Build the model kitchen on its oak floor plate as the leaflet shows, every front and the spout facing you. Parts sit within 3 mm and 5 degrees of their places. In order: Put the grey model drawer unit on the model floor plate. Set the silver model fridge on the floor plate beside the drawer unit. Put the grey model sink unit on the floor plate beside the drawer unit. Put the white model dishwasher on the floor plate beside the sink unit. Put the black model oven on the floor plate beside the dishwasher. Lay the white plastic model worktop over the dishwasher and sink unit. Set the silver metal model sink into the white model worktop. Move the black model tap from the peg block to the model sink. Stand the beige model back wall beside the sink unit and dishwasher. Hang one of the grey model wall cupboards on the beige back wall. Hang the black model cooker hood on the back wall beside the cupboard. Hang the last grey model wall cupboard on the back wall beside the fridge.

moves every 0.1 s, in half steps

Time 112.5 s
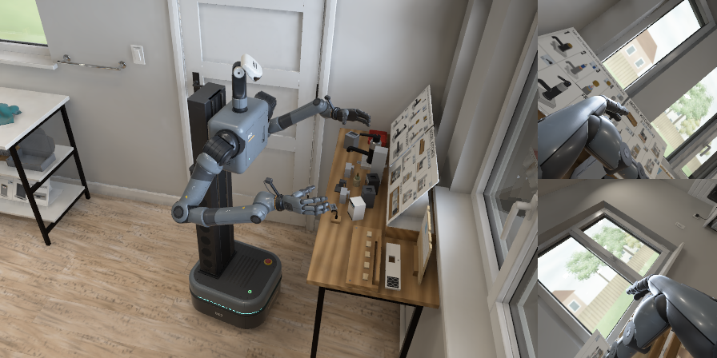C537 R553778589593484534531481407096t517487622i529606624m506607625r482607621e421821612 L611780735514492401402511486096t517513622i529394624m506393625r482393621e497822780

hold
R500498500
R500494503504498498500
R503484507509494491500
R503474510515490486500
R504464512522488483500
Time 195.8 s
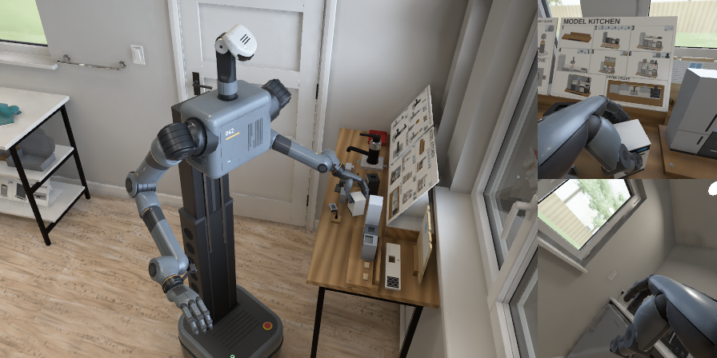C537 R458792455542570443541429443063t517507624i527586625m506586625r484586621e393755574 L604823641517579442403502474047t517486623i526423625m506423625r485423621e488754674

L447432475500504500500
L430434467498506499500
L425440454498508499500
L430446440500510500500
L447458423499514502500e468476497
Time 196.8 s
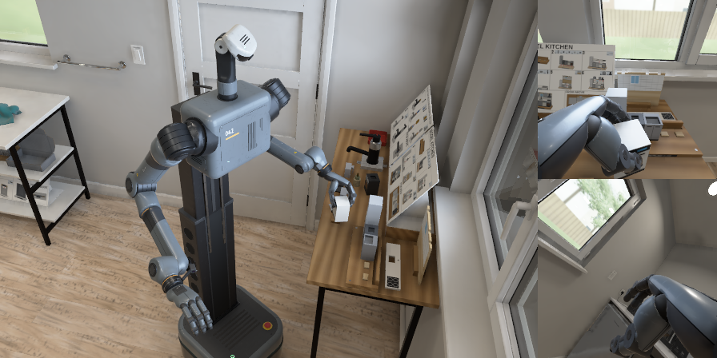C537 R458792455542570443541429443063t517507624i527586625m506586625r484586621e393755574 L580801603505580440400502494047t517486623i526423625m506423625r485423621e477748674

L498500393497518500500e563538494
L498500393500518500500e556544473
L500500392500518500500
L508506393500518500500
L525518400498516499500
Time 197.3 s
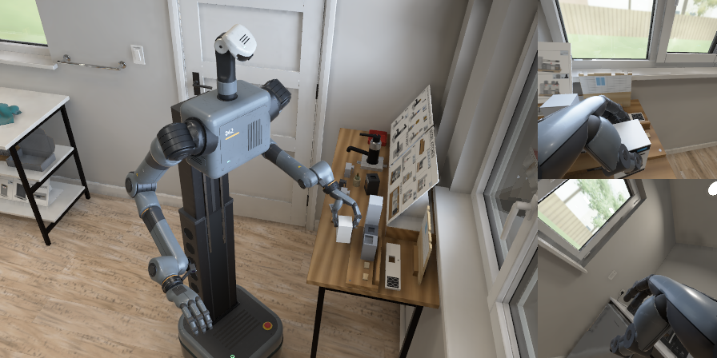C537 R458792455542570443541429443063t517507624i527586625m506586625r484586621e393755574 L580802576496579439400502509047t517486623i526423625m506423625r485423621e493760667

L541530411498514499500
L560544430500512500500
L573554449500508500500
L576556468500506500500
L572556485500504500500
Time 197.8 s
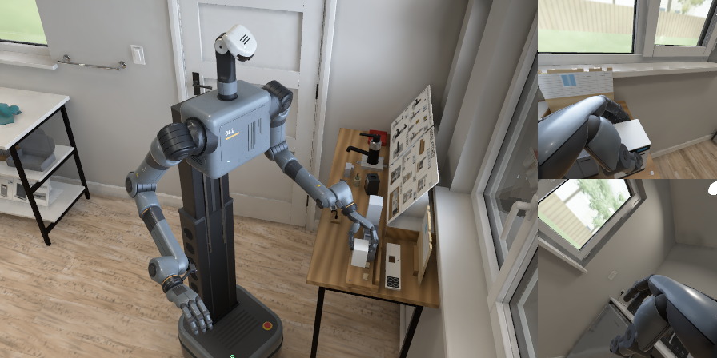C537 R458792455542570443541429443063t517507624i527586625m506586625r484586621e393755574 L595815555488579440402501521047t517486623i526423625m506423625r485423621e515768654

L555542512
L531528532
L512514531
L503504517
hold
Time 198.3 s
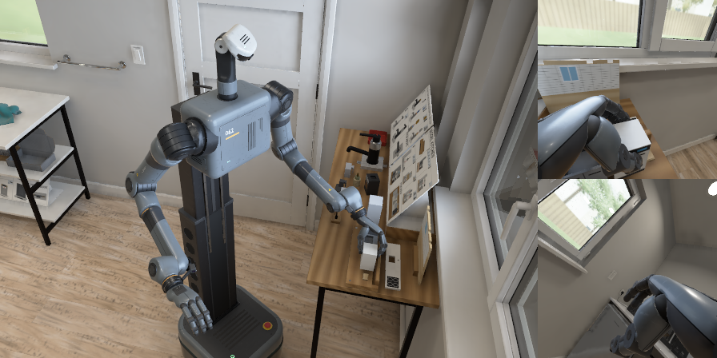C537 R458792455542570442541429443063t517507624i527586625m506586625r484586621e393755574 L603822559488579440402501521047t517486623i526423625m506423625r485423621e522767655

hold
hold
hold
hold
hold
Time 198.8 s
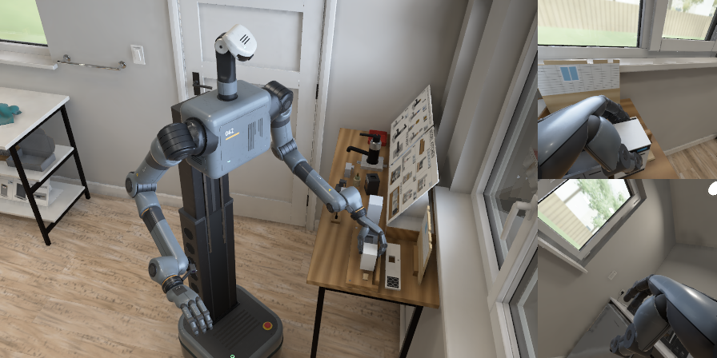C537 R458792455542570443541429443063t517507624i527586625m506586625r484586621e393755574 L603822559488579440402501521047t517486623i526423625m506423625r485423621e522767655

hold
hold
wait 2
L499500502
L500502503
L501504506
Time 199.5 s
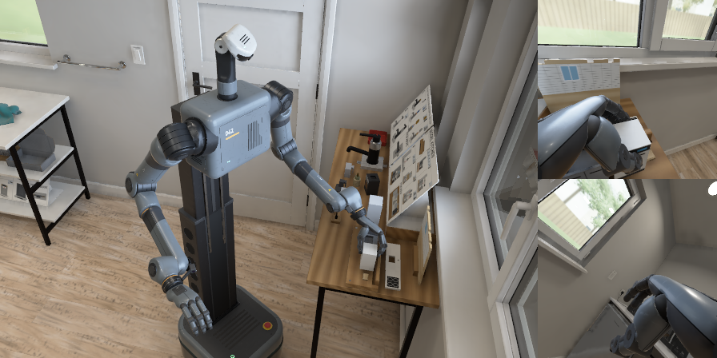C537 R458792455542570443541429443063t517507624i527586625m506586625r484586621e393755574 L603822560488579440402501521047t517486623i526423625m506423625r485423621e522767655

L503504507
L503506507500502500500
L503506507
L502506504
L500506503
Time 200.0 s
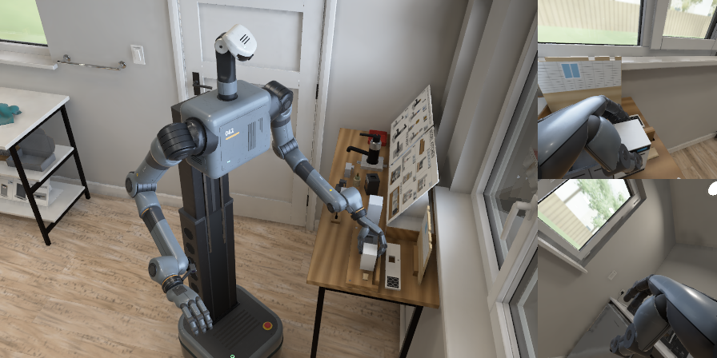C537 R458792455542570443541429443063t517507624i527586625m506586625r484586621e393755574 L604824561487579440403501522047t517486623i526423625m506423625r485423621e523767656

L500508500
L500508500
L500508500
L500510500
L502508501
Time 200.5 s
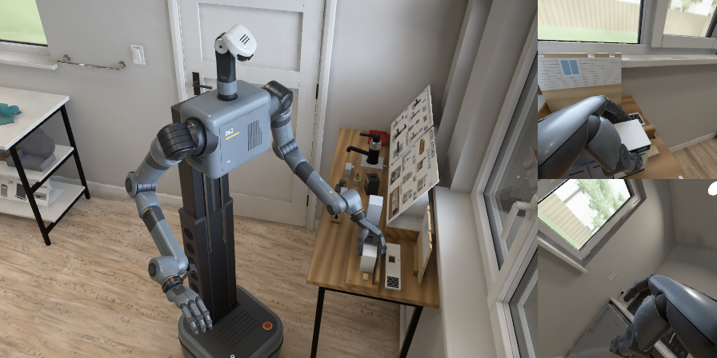C537 R458792455542570443541429443063t517507624i527586625m506586625r484586621e393755574 L604826561487579440403502522047t517487623i526424625m506424624r485423621e523767655

Lt503477497i499512498
hold
hold
L500500500
hold
hold
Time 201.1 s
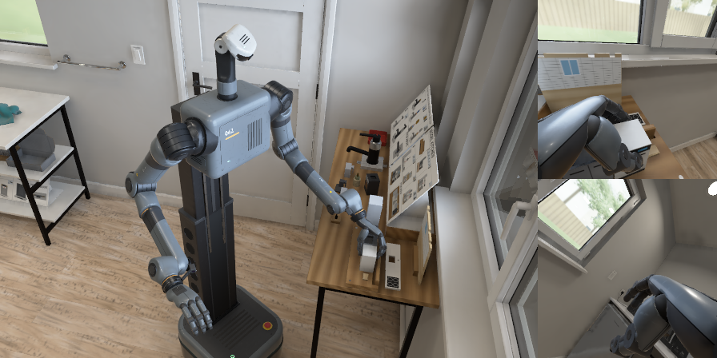C537 R458792455542570443541429443063t517507624i527586625m506586625r484586621e393755574 L604826561487579440403502522047t517487624i526424625m506424624r485424621e523767655

hold
L500500500
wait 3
Lt502478496m500507499r500502500
Lt501490499i500506499m500503499r500501500
Lt500501500i500499500m500500499r500499500
Lm500499500
Lt500501500i500498500m500498500r500498500
Lt500501500i500498500m500498500r500497500
Lt500503500i500497500m500497500r500496500
Lt500507500i501493500m500492500r499492500
Lt500504500
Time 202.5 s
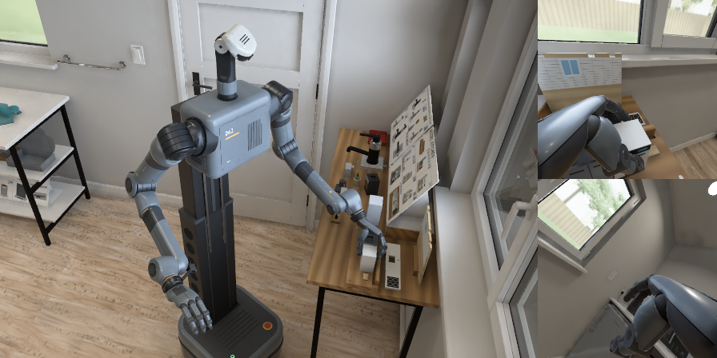C537 R458792455542570443541429443063t517507624i527586625m506586625r484586621e393755574 L604826561487579440403501522057t517492624i527418625m506418624r484418621e523767655

hold
Lt500499500
L500484500i500499500
L500462500
L500442503
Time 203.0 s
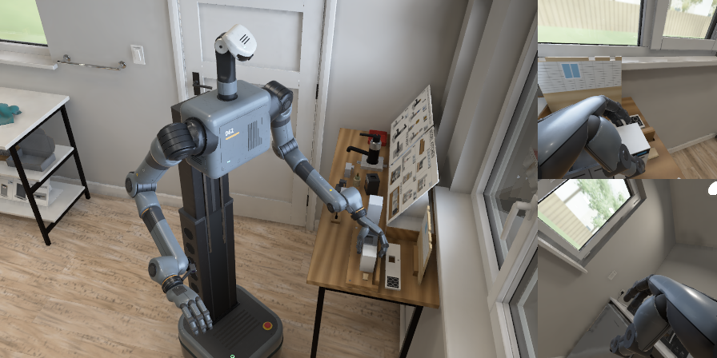C537 R458792455542570443541429443063t517507624i527586625m506586625r484586621e393755574 L604822561488579440402502522063t517493624i527414625m506414624r484414621e523766656

L501430508t500501500i500499500m500499500r500499500
L503418520t500505500i501494500m500494500r499494500
L505408531502498501500m500495500
L505402538
L506402543502498501500i500499500r500499500
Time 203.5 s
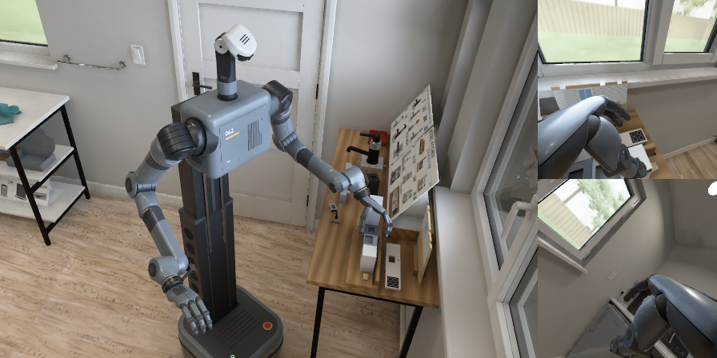C537 R458792455542570443541429443063t517507624i527586625m506586625r484586621e393755574 L605800567488579440402501521073t517497624i528408625m506409624r483408621e524762666

L509406550503498500500
L512414560503496500500
L513426575503496500500
L515444586503496500500e494448564
L517462598503496500500
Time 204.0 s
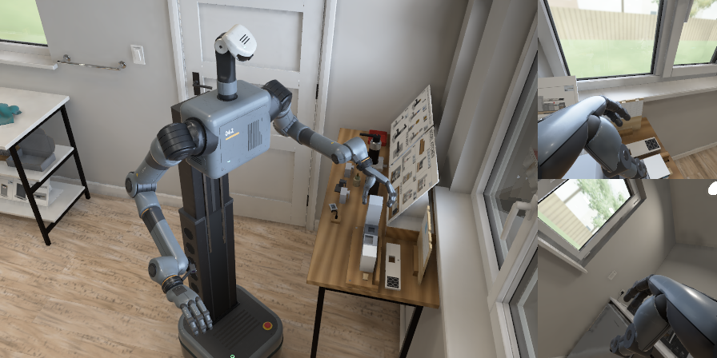C537 R458792455542570443541429443063t517507624i527586625m506586625r484586621e393755574 L608779585491581442401501517073t517498624i528408625m506409624r483408621e524752681

L518478603504494501500
L518490603504494501500
L519498604504494501500
L520500607504494501500
L520502607503492500500
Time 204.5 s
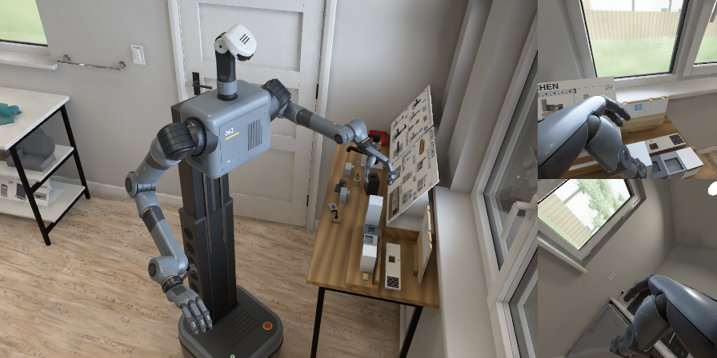C537 R458792455542570443541429443063t517507624i527586625m506586625r484586621e393755574 L613775614494583444401501512073t517498624i528408625m506409624r483408621e517738694

L520500607504492498500
L520500607506494499500
L518500606504494501500
L518502609504494501500
L520500607506494499500e482498502
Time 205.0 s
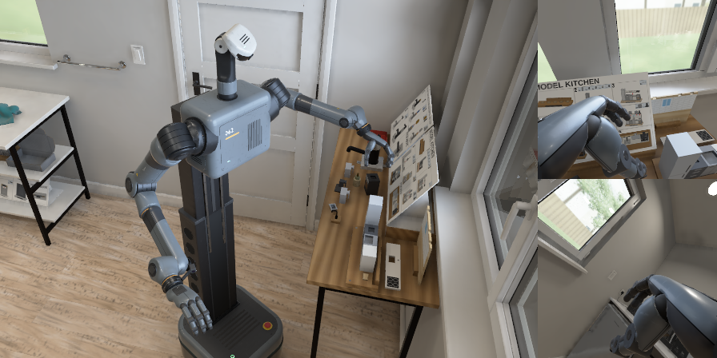C537 R458792455542570443541429443063t517507624i527586625m506586625r484586621e393755574 L619775643498585447400501506073t517498624i528408625m506409624r483408621e511727700

L520498607506492499500e486510495
L518504606504492501500
L518508606504494501500
L519522602504494501500
L518538596506494499500
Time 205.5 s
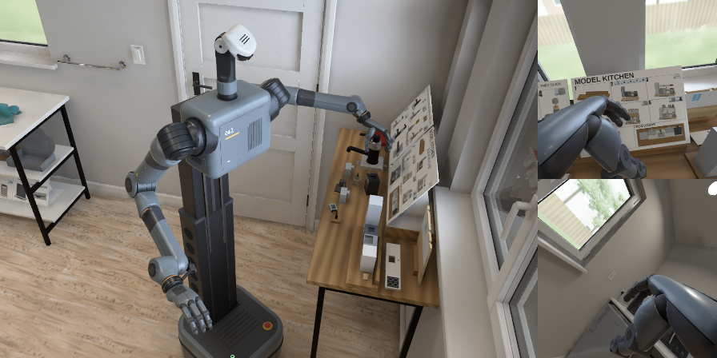C537 R457792455542570443541429443063t517507624i527586625m506586625r484586621e393755574 L624777671501587450400501500073t517498624i528408625m506409624r483408621e510728700

L516556585506494499500
L513574575
L512588563503496500500
L509594553503496500500
L507594542503496500500
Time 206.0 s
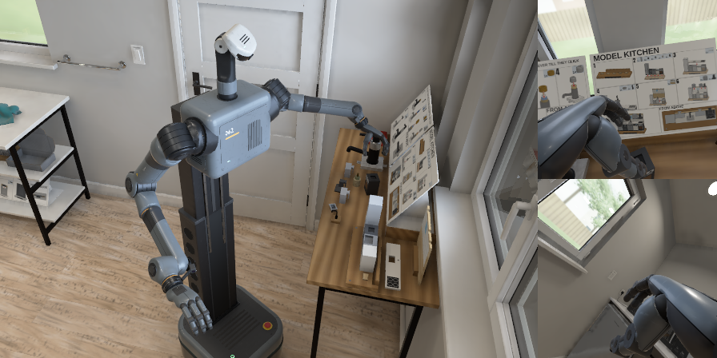C537 R458792455542570443541429443063t517507624i527586625m506586625r484586621e393755574 L627798690503588452400502496073t517498624i528408625m506409624r483408621e517736695

L506592536503496500500
L504580525
L502566514
L501542506
L499518502
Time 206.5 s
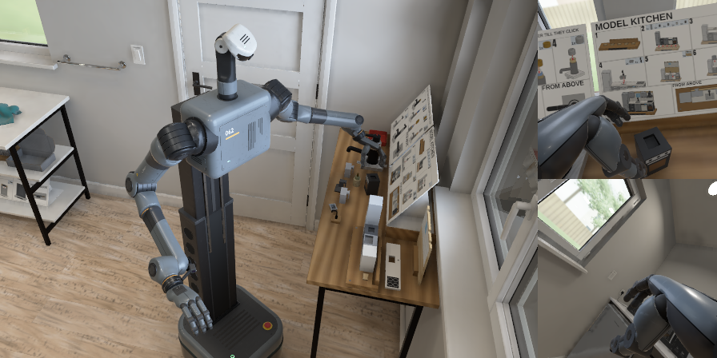C537 R458792455542570443541429443063t517507624i527586625m506586625r484586621e393755574 L628817696504588453400502495073t517498624i528408625m506409624r483408621e526743688

L500504500503500500500
hold
hold
hold
hold
hold
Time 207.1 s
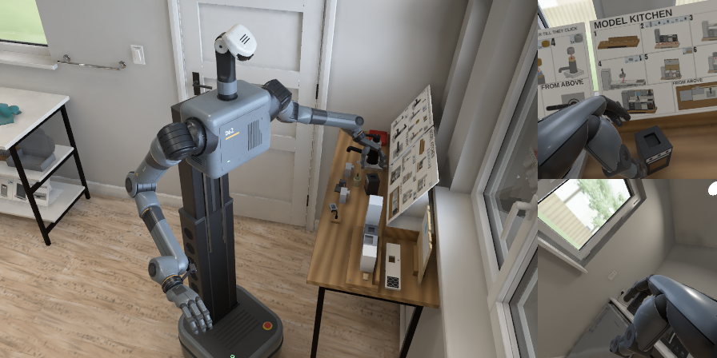C537 R458792455542570443541429443063t517507624i527586625m506586625r484586621e393755574 L628818696504588454400502495073t517498624i528408625m506409624r483408621e526744688

L499518480
L502536460500498500500
L504542453
L505538459
L503536465
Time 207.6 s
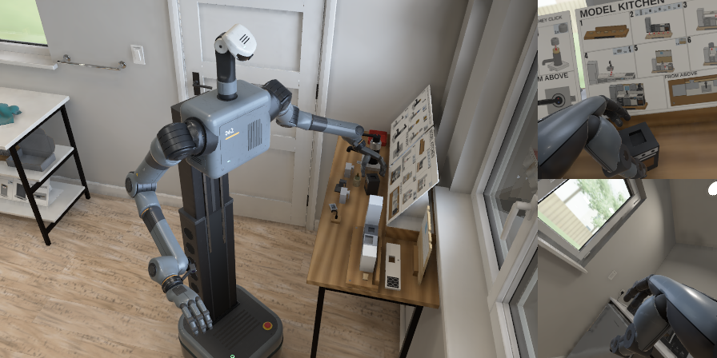C537 R458792455542570443541429443063t517507624i527586625m506586625r484586621e393755574 L629826688504588454400502494073t517498624i528408625m506409624r483408621e526748684

L502528472
L499516484
L499506494
hold
Lt500498500i500503500m500503500r500503500
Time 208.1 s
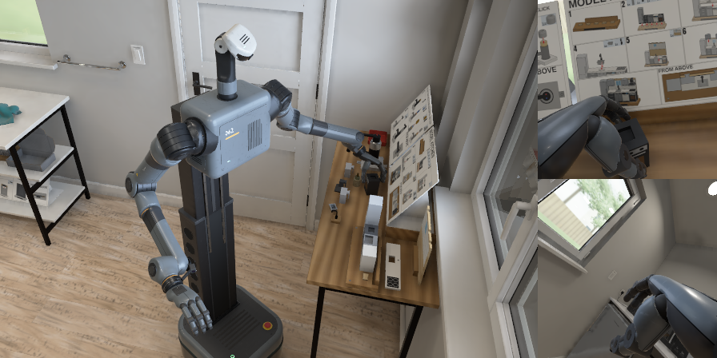C537 R458792455542570443541429443063t517507624i527586625m506586625r484586621e393755574 L629830684504588454400502494073t517498624i528408625m506409624r483408621e527749682

Lt500496500i500505500m500505500r501506500
Lm500505500
L500498500t500496500i500505500m500505500r500505500
Lt500496500i500505500m500505500r500505500
Li500505500m500505500r500505500
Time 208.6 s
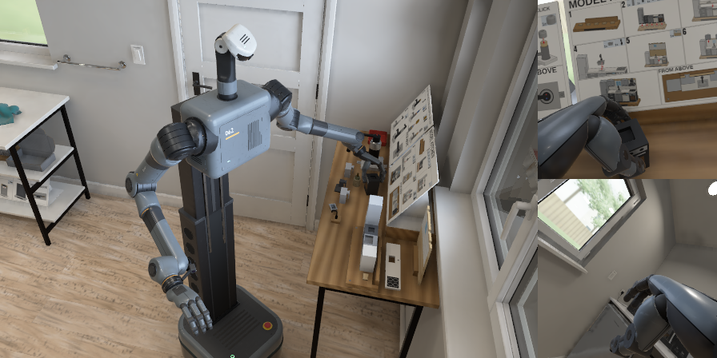C537 R458792455542570443541429443063t517507624i527586625m506586625r484586621e393755574 L629830684504588454400502494060t517492624i527416625m506416624r484416621e527749682

Lt499496500i500505500m500505500r500505500
Lt499496500i500505500m500505500r500505500
Lt500496500i500505500m500505500r500505500
Lt500496500i500505500m500505500r500505500
Lt500501500i500505500m500501500r500505500
